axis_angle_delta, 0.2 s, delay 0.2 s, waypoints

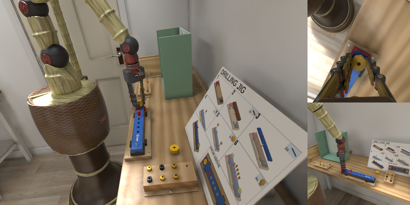R 447 1 75, -1 0 -100, 68 74 -1, 32. Base. Camera 777 -727 488, -29 83 -47, 96 26 -12

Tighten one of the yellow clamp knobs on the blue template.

position: 0.0 0.0 0.0; rotation: -0.01 0.00 -1.00 47.7; gripper: 2.3
base: 0.0 0.0 0.0
